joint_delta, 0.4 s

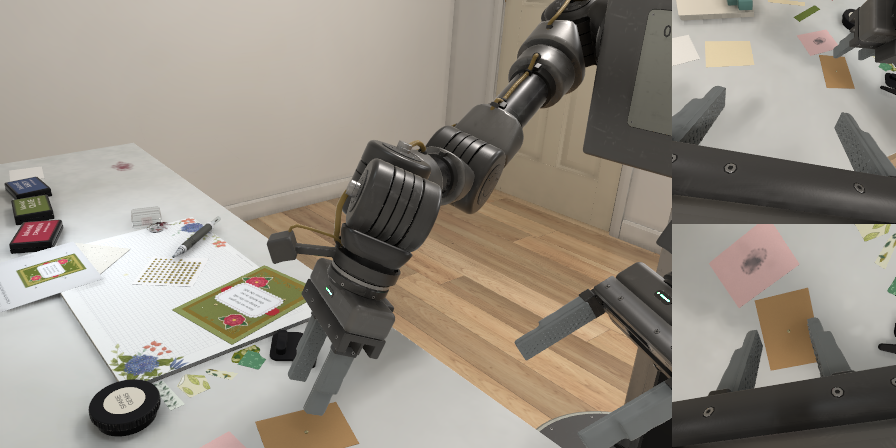R joints 60 -10 -23 50 -32 -89 70, 745 -51 63, 41 -11 -91, -26 -97 -1, 47. L joints 52 34 -40 115 -68 -47 102, 624 154 141, 74 -38 -56, -46 -89 0, 110. Torso joints 630. Camera 1020 387 473, -53 -75 -40, -82 57 0

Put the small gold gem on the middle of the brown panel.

R502477562575473398488563 L500500500499500500499500
